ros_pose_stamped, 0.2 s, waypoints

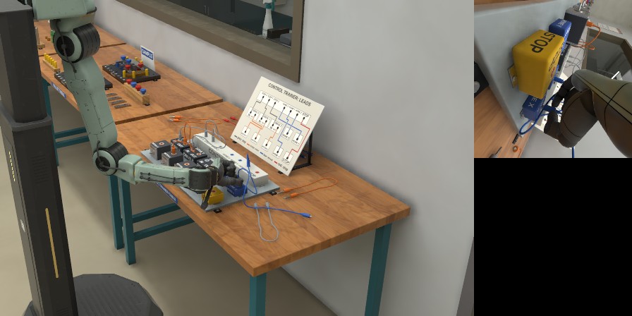R 549 -248 67, 93 -10 -37, 10 99 0, 2, tips 22 41 128, 25 71 130, 8 52 86, -13 48 78. Base. Camera -466 -1844 1078, 48 76 -44, 85 -53 1
pose: {position: {x: 0.5487, y: -0.2476, z: 0.0669}, orientation: {x: 0.041, y: 0.826, z: -0.031, w: 0.562}}
gripper: {position: 0.0017}
thumb: {thumb_x: 0.0223, thumb_y: 0.0409, thumb_z: 0.1280}
index: {index_x: 0.0246, index_y: 0.0712, index_z: 0.1302}
middle: {middle_x: 0.0078, middle_y: 0.0522, middle_z: 0.0857}
ring: {ring_x: -0.0133, ring_y: 0.0482, ring_z: 0.0777}
base: {forward: 0.0000, left: 0.0000, turn_left: 0.000}

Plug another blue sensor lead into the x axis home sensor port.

pose: {position: {x: 0.5536, y: -0.2477, z: 0.0785}, orientation: {x: 0.040, y: 0.829, z: -0.031, w: 0.556}}
gripper: {position: 0.0068}
thumb: {thumb_x: 0.0222, thumb_y: 0.0385, thumb_z: 0.1287}
index: {index_x: 0.0233, index_y: 0.0756, index_z: 0.1303}
middle: {middle_x: 0.0078, middle_y: 0.0522, middle_z: 0.0893}
ring: {ring_x: -0.0134, ring_y: 0.0483, ring_z: 0.0801}
base: {forward: 0.0002, left: 0.0000, turn_left: 0.001}
